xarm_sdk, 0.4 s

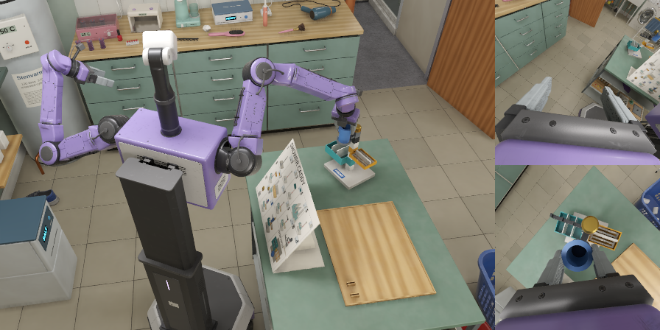R 497 -501 280, 34 -5 -94, -13 -99 0, 52. L 316 452 419, 61 -50 -62, -57 -82 10, 94. Base. Camera -881 -658 1419, 65 28 -70, 36 -93 -3
right.set_servo_cartesian([497.4, -501.0, 280.4, -179.9, -20.2, -7.7])
right.set_gripper_position(466)
left.set_servo_cartesian([315.9, 452.0, 418.9, 170.7, -51.4, -27.4])
left.set_gripper_position(850)
base.move(0.0, 0.0, 0.0)

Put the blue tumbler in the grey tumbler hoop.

right.set_servo_cartesian([497.0, -501.3, 267.7, -180.0, -20.2, -7.7])
right.set_gripper_position(376)
left.set_servo_cartesian([315.8, 452.2, 418.9, 170.7, -51.4, -27.4])
base.move(0.1, 0.0, 0.0)
